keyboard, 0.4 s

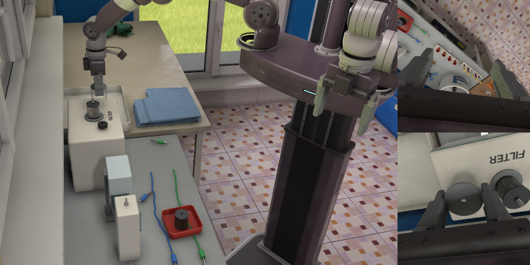R -312 737 1359, -1 100 0, 25 1 -97, 55. L 335 473 791, 0 100 0, 73 0 -68, 94. Base. Camera 1019, 3 55 83, 100 -6 0

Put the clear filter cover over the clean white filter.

R> r54 s27 x6
